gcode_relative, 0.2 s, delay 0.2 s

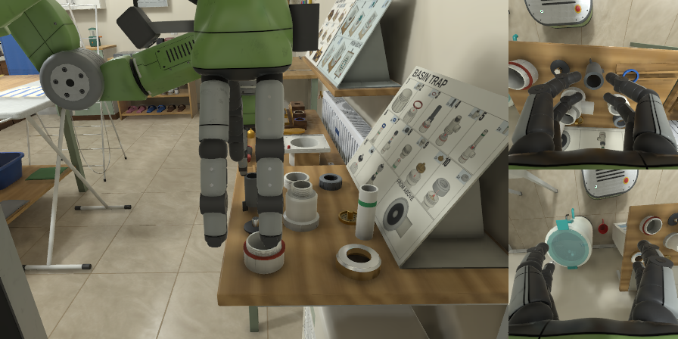R 364 -187 264, 0 0 -100, 14 99 0, 126, tips 18 -74 147, 18 74 147, -18 74 147, -18 -74 147. L 393 223 107, 0 0 -100, 8 100 0, 35, tips 18 25 146, 18 -25 146, -18 -25 147, -18 25 147. Base. Camera 348 -464 394, 6 91 -40, 100 -8 -3

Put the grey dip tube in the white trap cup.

T2 G91 G1 X-0.3 Y1.2 Z-14.6 A0.0 B0.0 C0.0 S27.6
T2 M100 (thumb) 0.0 -4.6 0.0
T2 M100 (index) 0.0 5.1 0.1
T2 M100 (middle) 0.0 5.9 0.6
T2 M100 (ring) 0.0 -6.5 -0.2
